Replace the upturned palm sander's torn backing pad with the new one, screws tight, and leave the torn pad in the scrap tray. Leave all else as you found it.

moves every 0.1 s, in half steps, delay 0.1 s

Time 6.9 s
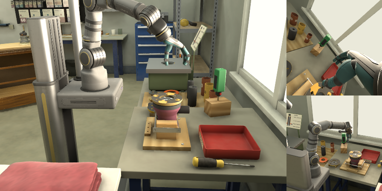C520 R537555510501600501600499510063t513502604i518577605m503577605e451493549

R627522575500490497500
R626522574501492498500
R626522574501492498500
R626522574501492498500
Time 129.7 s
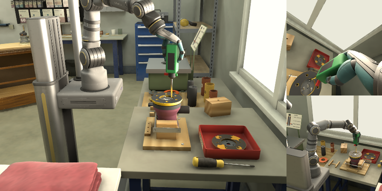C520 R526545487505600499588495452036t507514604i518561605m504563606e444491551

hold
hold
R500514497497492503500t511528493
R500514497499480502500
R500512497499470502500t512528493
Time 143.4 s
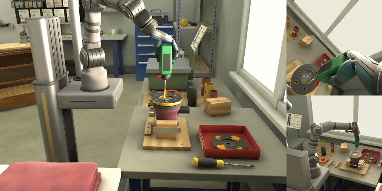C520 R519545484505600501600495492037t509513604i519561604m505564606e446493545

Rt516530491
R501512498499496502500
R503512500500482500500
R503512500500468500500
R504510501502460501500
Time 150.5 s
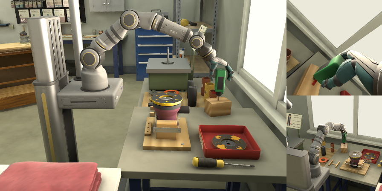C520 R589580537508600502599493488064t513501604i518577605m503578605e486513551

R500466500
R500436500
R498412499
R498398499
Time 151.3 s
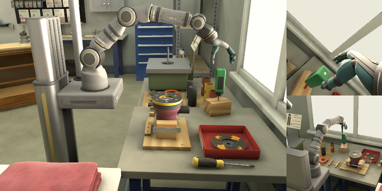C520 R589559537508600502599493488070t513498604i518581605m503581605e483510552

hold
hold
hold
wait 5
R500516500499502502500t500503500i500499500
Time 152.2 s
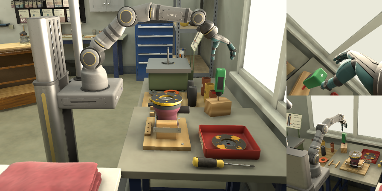C520 R589555537508600502599493488070t513498604i518581605m503581605e483510552

R500532503497504503500t500509501i500495501m500498500
R502556504498504506500t500503500i500497500
R502570507497506507500t500506500i500496500m500498500
R503586505t500498500i500500499m500498500
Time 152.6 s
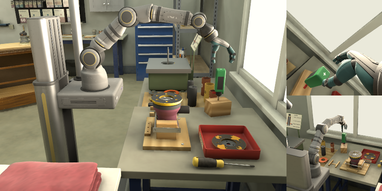C520 R589561538506600501599495486062t513503605i518577606m503579605e483510553

R502592504496504505500t500501500i500499500m500497500
R500588503t500502500i500499500m500499500
R500580500t500510500i500495501m500498500
R498564499t500502500i500498500m500499500
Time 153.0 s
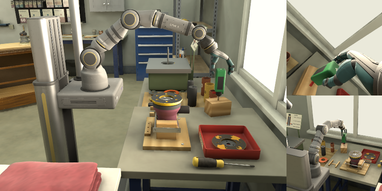C520 R590575539503600499599497485059t513505605i518576605m503577605e486513554

R498552499t500507500i500494500m500496500
R498532499t500501500i500499500m500498500
Rt500504500i500496500m500495500
Rt500499500i500495500m500495500
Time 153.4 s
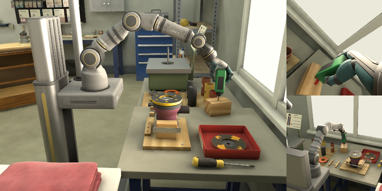C520 R589583539503600499599497485048t513511605i518571606m503573605e488515554

Ri500501500m500495500
Rm500495500
Rm500495500
Rm500495500
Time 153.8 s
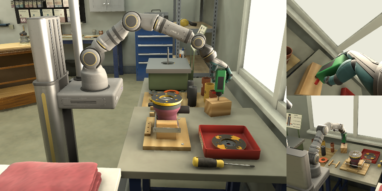C520 R589583539503600499599497485047t513510605i518571606m503567605e488515554

Rm500495500
Rm500495500
Rt500509499i500495500m500498499
Rt501520497i500488499m500495498
Rt502528493i500482497m500491497
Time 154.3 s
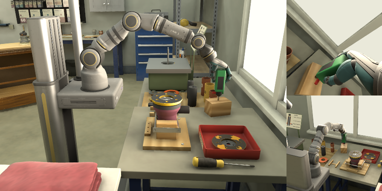C520 R589583539503600499599497485043t513511604i518571606m503564606e488515554

Ri500487498m500489497
R501500498500498500500t502529492i499487497m500485496
R501498498500490500500
R501498498500478500500
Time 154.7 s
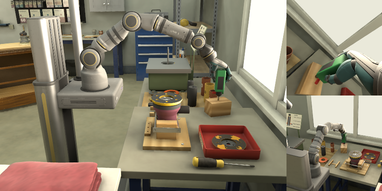C520 R589583539503600499599497485036t513515604i518564605m503563605e488515554

R501498498500460500500m501486496
R501496498501444498500
R501496498501432498500
R500496500501426498500
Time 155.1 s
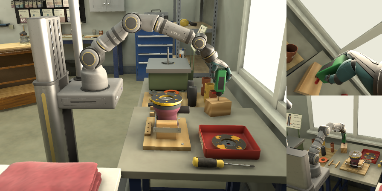C520 R589583539502600500600498507036t513515604i517564605m503563605e488517545

R500496500501426498500
R498498499501428498500
R500500497501440498500
R500500497501454498500t501522495i500491499m500489497
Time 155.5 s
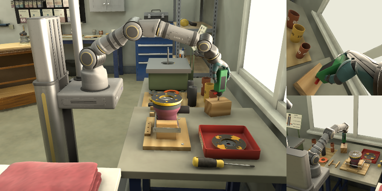C520 R589583539502600501589498545036t513515605i517564605m503563605e491526537

Rt500508499i500497500m500496499
Rt500499500i500501500m500501500
R498500499500496500500t500499500i500501500m500501500
Rt500499500i500502500m500502500
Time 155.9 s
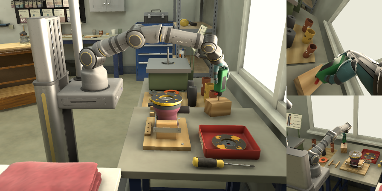C520 R589583539502600501581497558039t513513605i517564605m503564606e492530536

Rt500499500i500502500m500502500
Rt500494500i500506500m500506500
Rt500489500i500513500m500510500
Rt500486499i500516499m500510499
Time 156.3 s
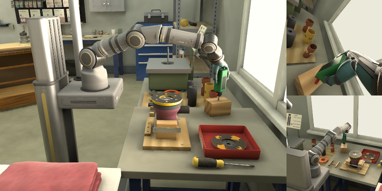C520 R589583538502600501581498559053t513506605i517572605m503571606e492530536

Rt499489499
R500500500i501502500
Rt500501500i501496501
R500496500t500504501
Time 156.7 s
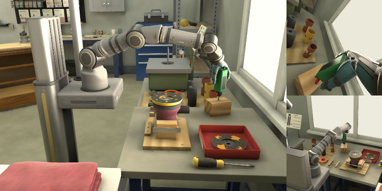C520 R589583538502600501581498559070t512496604i518582605m503577605e492530536

R500480500t501510501i500494501m501498500
R500460500t501514501i500492501m501496500
R500434500500502500500t501514500i500492500
R500420500500508500500t500496499i500502499m500502500
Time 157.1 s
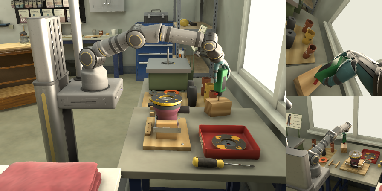C520 R589578539502600501581498558050t513510605i518572606m504574605e492529537

R500428500500524500500
R500446500500542500500
R500468500500558500500
R500482500500570500500i500501500
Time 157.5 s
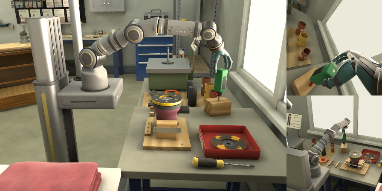C520 R589569539502600501590498543062t513502604i518577605m504577605e489522540

R500490500500576500500
R500492500500578500500
R498492499501578498500
R500492500500578497500
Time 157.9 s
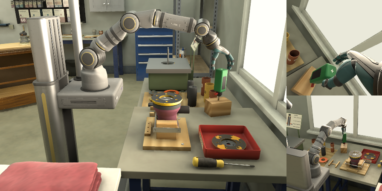C520 R589568539502600500600498508063t513502604i518577605m504577605e486515545

R500492500498580499500
R500492500500580500500
R501492498500580500500
R501492498500578500500
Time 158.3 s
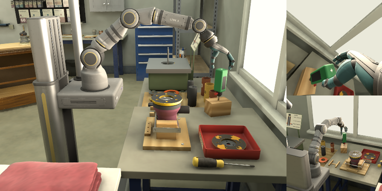C520 R589567539502600499592498460063t513502604i518577605m504577605e486513559

R502492501498578499500
R502494501498574499500
R502494501498562499500
R500496500500548500500
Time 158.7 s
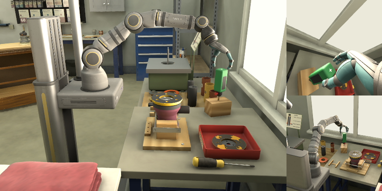C520 R590565539502600498569497427063t513502604i518577605m504577605e491519566

R500498500500528500500
R500498500500514500500
hold
R498500499
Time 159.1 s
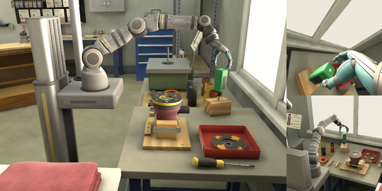C520 R590565539502600498559497419063t513502604i518577605m504577605e493523566

hold
hold
hold
R504512495500502500500
R505528494
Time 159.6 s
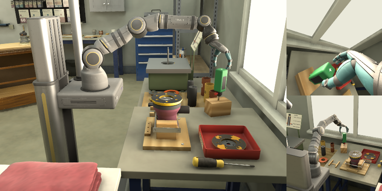C520 R589565539502600498559497419063t513502604i518577605m504577605e493523566

R503550493
R502566494502502501500t500503500i500497500m500497500
R500570497t500506501i500496501m500498501
R500566497t500502500i500498500m500498500
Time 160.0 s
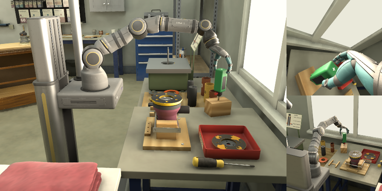C520 R590573538501600498558497419060t513503604i518576605m504576605e494525567

R501554498500500500500i500499500m500499500
R498542499t499502500i500499500m500497500
R498528499t500505500i500495500m500495500
Rt500506500m500495500
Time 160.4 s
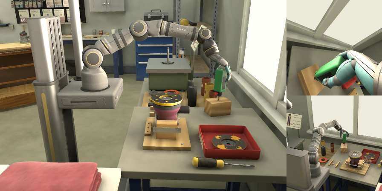C520 R590582538501600498558498418055t513506604i518574605m504573605e495527568

Rt500505500i500495500m500495500
Rt500505500i499500500m500495500
Rt500499500i500501500m500495500
Rm500495500
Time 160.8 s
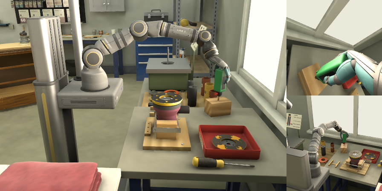C520 R590583538501600498558498418044t513512604i517569605m504567605e495527568

Rm500495500
Rm500498500
Rt500512499i500493499m500498499
Rt501523496i500486498m500495498
Rt502529493i499482497m500491497
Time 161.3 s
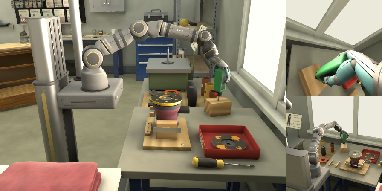C520 R590583538501600498558498418042t513511604i518568605m504564605e495527568

R501500498500498500500i499488498m500489497
R501498498500490500500t502528492i500486498m500487497
R501496498498478499500
R500496497498460499500i500486497
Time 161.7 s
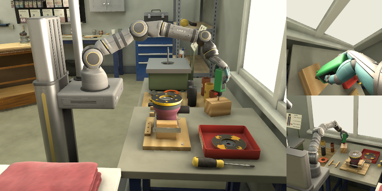C520 R590583538501600498560498420036t513514604i518563605m503563605e494526568

R498494499500446500500
R498494499500434500500
R500496500501428498500
R500496500501424498500
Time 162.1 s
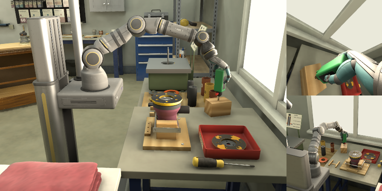C520 R590583538501600499580498440036t513514604i518563605m503563605e490519563

R500496500501424498500
R498496499501424498500
R500496500500424497500
R500496500501426498500
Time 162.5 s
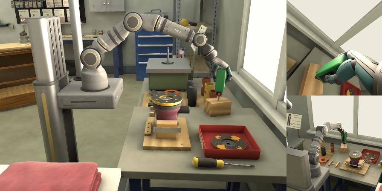C520 R590583539501600499596499473036t513514604i518563605m503563605e488516554

R501498498501430498500
R500498497501442498500
R500498497501456498500t501522495i499490498m500491497
R500498497501472498500t500508499i500497499m500497499
